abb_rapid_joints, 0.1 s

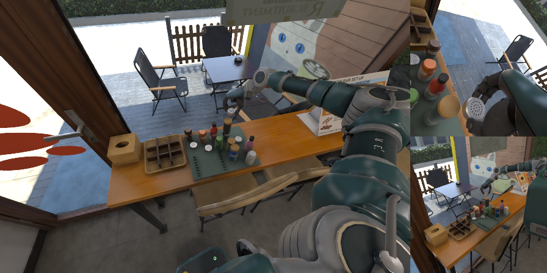R joints 89 70 -103 77 112 -44 -33, 591 -398 1124, 0 1 -100, 87 50 0, 32, tips 15 25 124, 24 72 125, 6 71 125, -10 41 57, -22 41 52. Torso joints 898. Base. Head -25 50. Camera 123 -40 1615, 58 -27 -77, -42 -91 0
MoveAbsJ [89.3,70.0,-102.6,77.5,112.5,-43.9,-32.9], vmax, fine, tool0;
g_MoveTo 31.7;
Set_thumb [15.0,24.6,124.0];
Set_index [24.2,71.9,125.4];
Set_middle [5.8,70.7,125.1];
Set_ring [-9.7,41.4,56.7];
Set_little [-21.7,41.0,51.5];
Set_torso [898.0];
Set_base [0.0,0.0,0.0];
Set_head [-24.8,49.9];

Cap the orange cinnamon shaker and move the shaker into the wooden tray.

MoveAbsJ [92.6,67.4,-106.5,84.1,105.8,-40.7,-21.1], vmax, fine, tool0;
g_MoveTo 16.8;
Set_thumb [17.0,47.6,117.0];
Set_index [22.3,57.8,121.4];
Set_middle [5.7,59.2,121.0];
Set_ring [-10.3,42.9,55.7];
Set_little [-21.3,41.0,51.7];
Set_base [-0.1,0.0,0.0];
